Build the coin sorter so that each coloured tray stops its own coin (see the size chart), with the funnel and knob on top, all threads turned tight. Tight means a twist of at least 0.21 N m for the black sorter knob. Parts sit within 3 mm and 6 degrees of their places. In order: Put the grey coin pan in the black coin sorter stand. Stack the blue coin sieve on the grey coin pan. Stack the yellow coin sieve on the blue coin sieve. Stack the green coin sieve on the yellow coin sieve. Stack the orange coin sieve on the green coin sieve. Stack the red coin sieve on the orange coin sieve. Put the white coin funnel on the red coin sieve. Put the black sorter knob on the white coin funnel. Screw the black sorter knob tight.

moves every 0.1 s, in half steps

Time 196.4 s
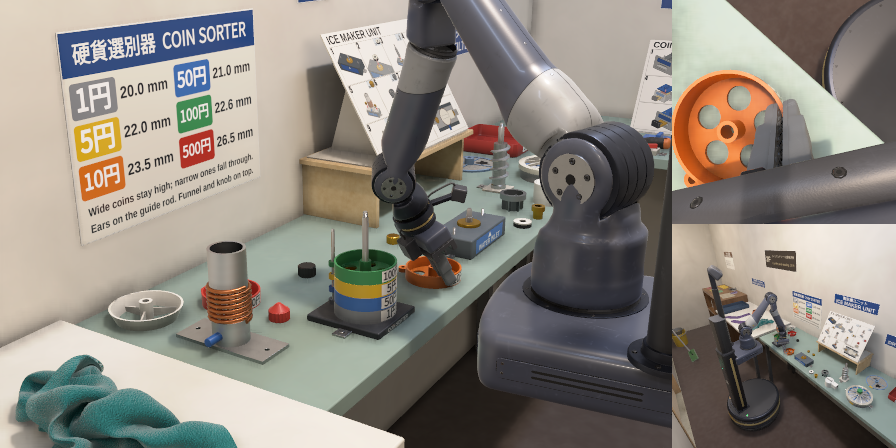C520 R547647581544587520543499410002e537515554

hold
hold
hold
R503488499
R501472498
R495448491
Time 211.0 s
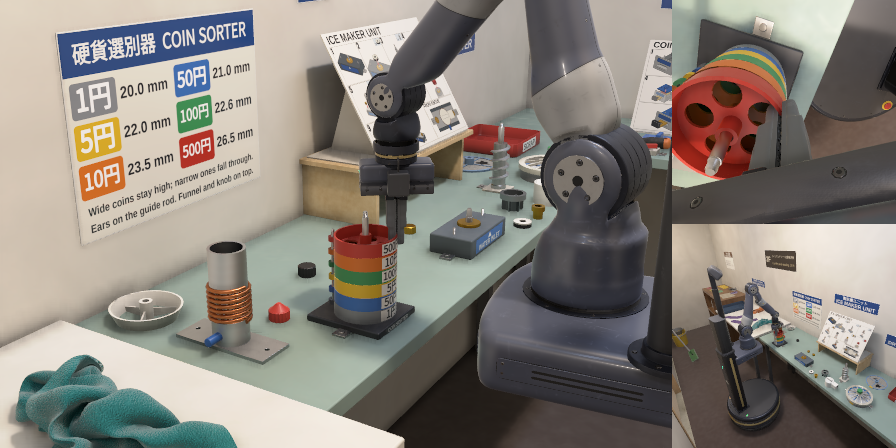C520 R522618551502600499600498503001e559490523

R500502500
hold
R500502500500500500521
hold
hold
hold
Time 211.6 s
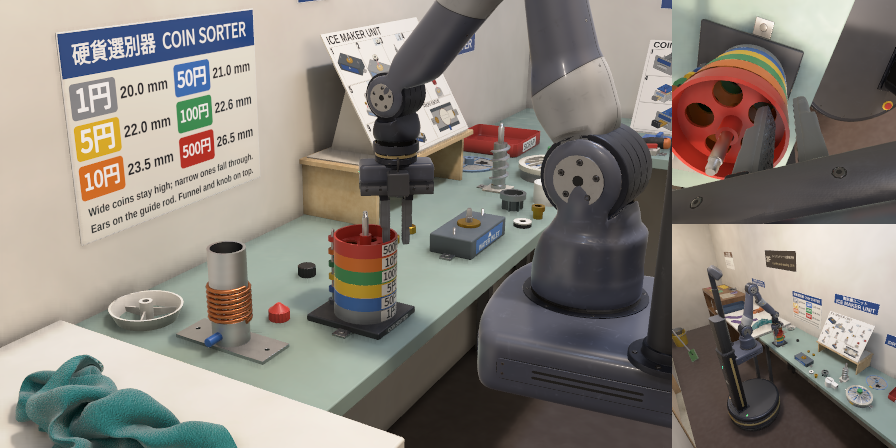C520 R522618551502600499600498503022e559490523

hold
hold
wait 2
R499488502500500500524
R497472507
R483458523
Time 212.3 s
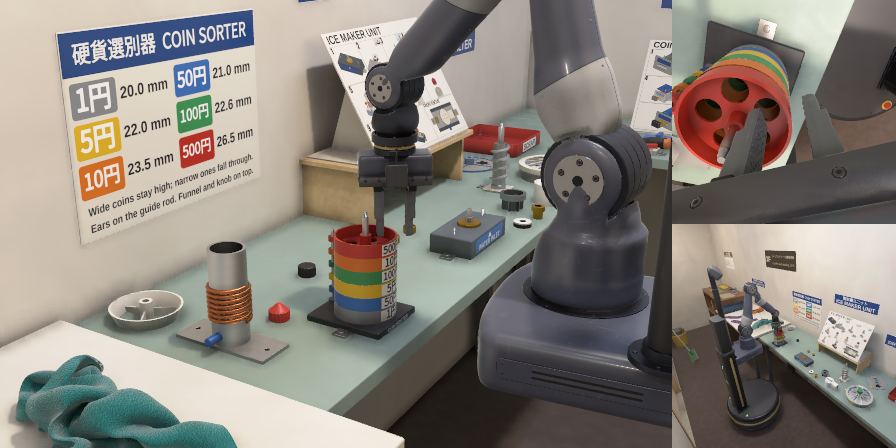C520 R521614552502600499600498503038e561489521

R464452541
R438462549500498500500
R418478546500496500500
R405490531500494500500
R398496517500494500500
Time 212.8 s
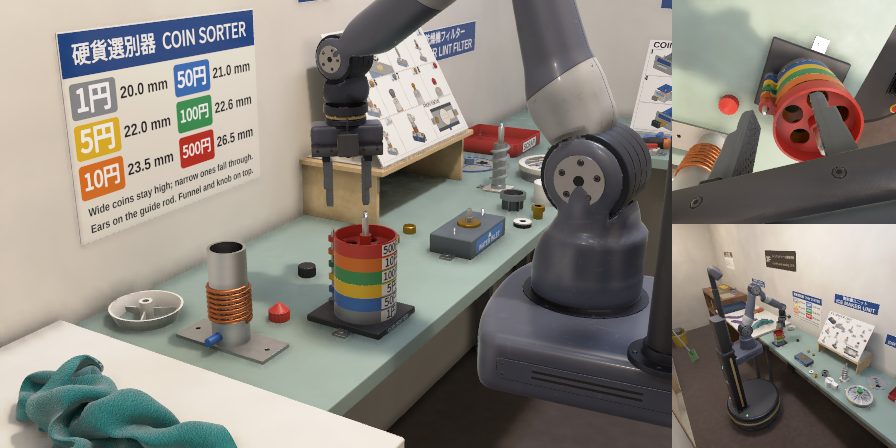C520 R500606563502600499600498507046e554492526

R398502507500494500500
R397506500501494503500
R398512493501494503500
R399518491499494502500
R400526488499494502500
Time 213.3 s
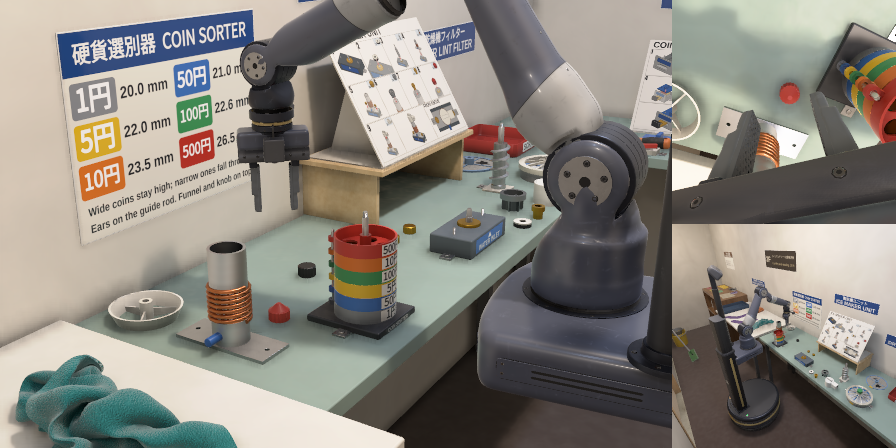C520 R474608563502600499599498512046e536503530

R402530484499494502500
R403536482500494500500
R407538482502494501500
R409542479501494503500
R410544477499494502500
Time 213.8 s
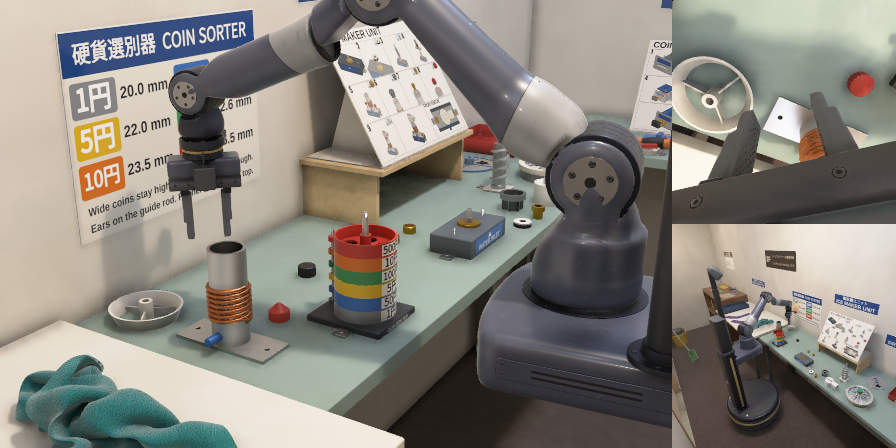C520 R445619558502600500598498518046e516520531

R410546477499494502500
R411548478499494502500
R417548480
R429548483501498503500
R455538488
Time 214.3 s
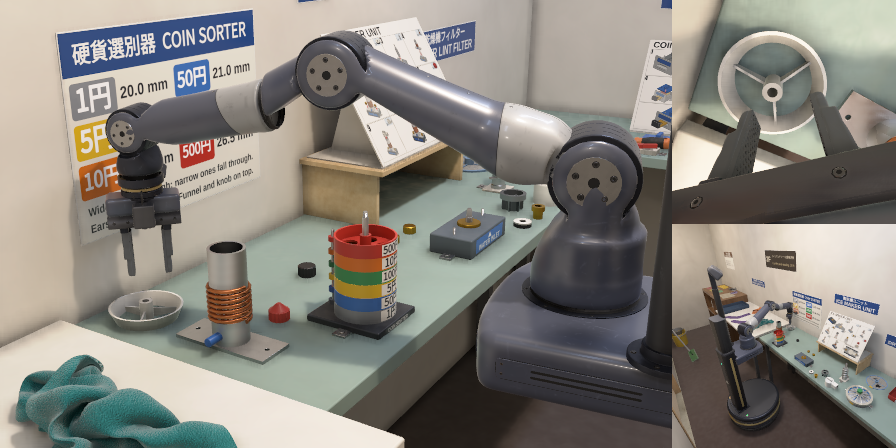C520 R422632552502600500598498522046e500547530

R478528495
R492516499
hold
hold
hold
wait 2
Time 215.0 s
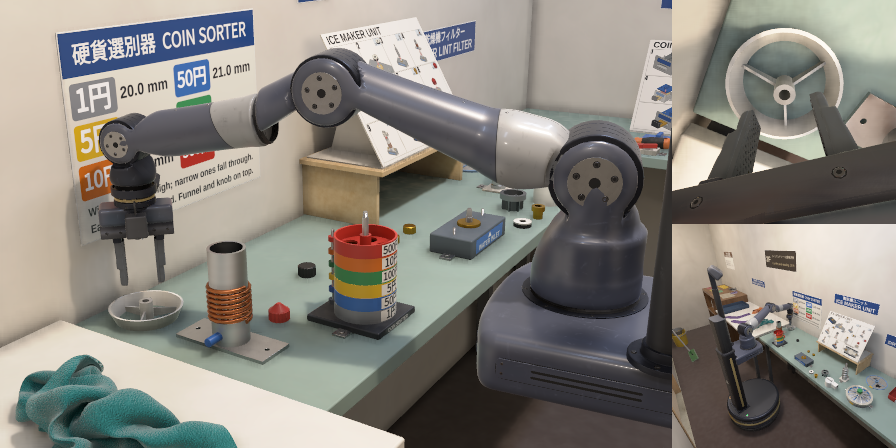C520 R421635552501600500598499522046e498553530

R504498502
hold
hold
hold
R502512501
R502526501
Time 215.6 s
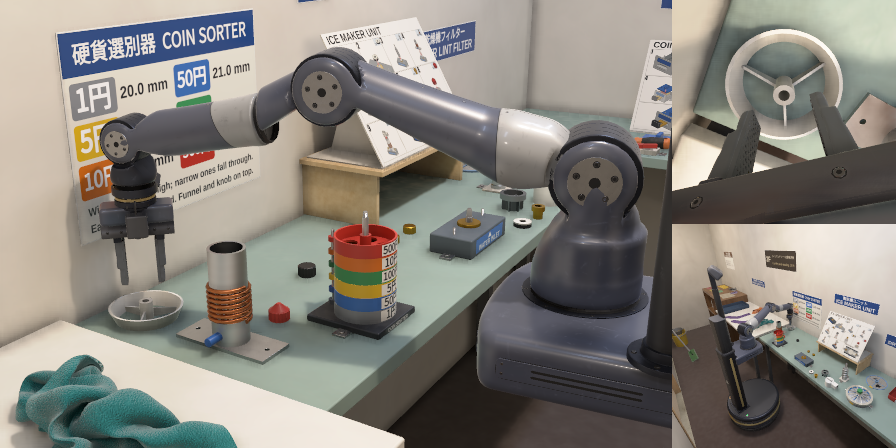C520 R421635552501600500598499522046e498553530

R503538499
R503544499
R502540501
R502530501
R502514501
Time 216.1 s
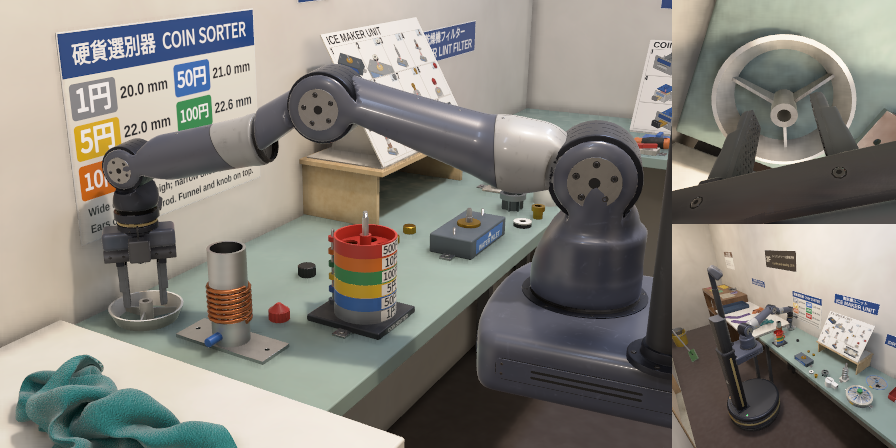C520 R421645552501600500598499522046e497559530

hold
hold
R503500499500500500460
R503502499500500500460
R502502501500500500460
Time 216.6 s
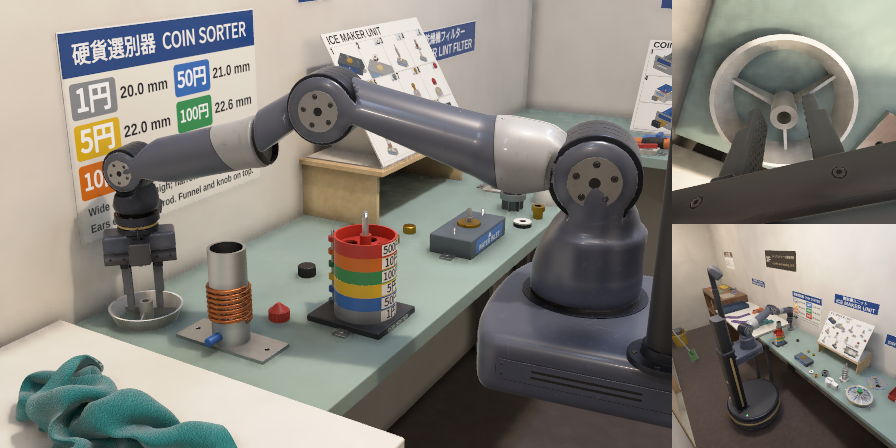C520 R421646552501600500598499522034e497559530

R502500501500500500466
hold
hold
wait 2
R502486501
R506470501
